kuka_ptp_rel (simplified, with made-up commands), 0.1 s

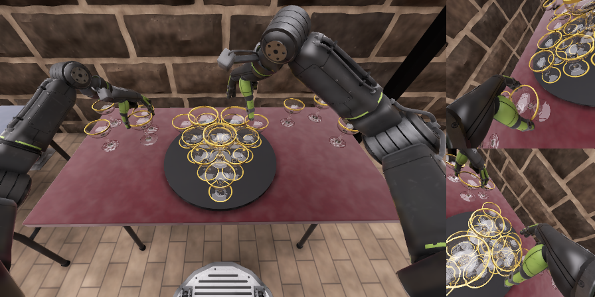R joints 82 25 -57 99 60 -93 38, 528 -49 260, 2 -2 -100, 91 42 1, 96, tips 16 -12 123, 24 105 124, 7 107 126, -10 40 66, -21 39 59. L joints 64 46 -42 74 76 -75 -21, 605 307 148, 1 0 -100, -80 60 -1, 82, tips 15 0 125, 24 -97 126, 6 -97 125, -10 -42 56, -22 -42 51. Torso joints 296. Base. Head 0 48. Camera 102 2 545, 67 0 -75, 0 -100 0

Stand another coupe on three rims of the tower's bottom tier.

R: PTP_REL {A1 -0.87, A2 2.50, A3 0.81, A4 0.28, A5 0.14, A6 0.52, A7 -0.86}
L: PTP_REL {A1 2.63, A2 -1.11, A3 0.19, A4 -0.64, A5 0.55, A6 -2.62, A7 -0.30}
L: GRIP(67.1)
